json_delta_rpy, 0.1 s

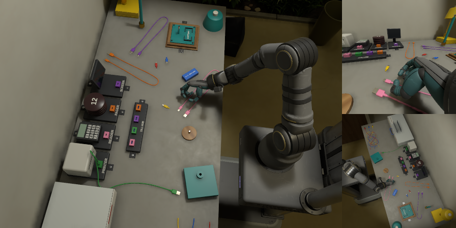R 402 -192 33, 37 60 -71, 85 -52 0, 6, tips 15 26 90, 15 53 92, 6 36 63. Base. Camera 438 381 1047, 2 -44 -90, -99 -12 4

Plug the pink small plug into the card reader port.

{"arm": {"position": {"x": -0.9, "y": 8.9, "z": -2.1}, "grip": 0.14, "thumb": {"thumb_x": -0.9, "thumb_y": -6.1, "thumb_z": -0.1}, "index": {"index_x": -1.3, "index_y": 5.6, "index_z": 0.4}}}
